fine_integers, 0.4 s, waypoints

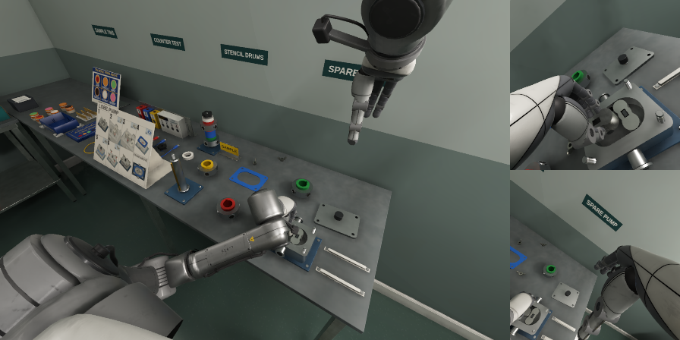R 558 74 508, 0 0 -100, 100 0 0, 104, tips 9 -10 133, 25 112 135, 7 113 135, -11 113 131. L 550 184 89, 2 -1 -100, -100 3 -2, 22, tips 15 -31 134, 26 -69 136, 6 -69 135, -11 -46 60. Base. Head 31 41. Camera 128 45 720, 64 39 -66, 52 -85 0
55776,7384,50845,-22209,-22217,50,10370,876,-997,13307,2489,11224,13492,652,11267,13535,-1138,11307,13135,55041,18440,8887,-21841,22465,-398,2162,1540,-3124,13387,2604,-6922,13554,650,-6888,13510,-1080,-4632,6020,0,0,0,5491,7194

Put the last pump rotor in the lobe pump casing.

55761,7360,50851,-22204,-22211,58,10370,877,-993,13308,2491,11221,13493,655,11266,13535,-1140,11305,13136,55080,18480,7871,-21837,22458,-405,656,1140,-5612,12568,2469,-5918,13253,582,-5599,12921,-1076,-4591,6030,5,-1,3,5488,7194
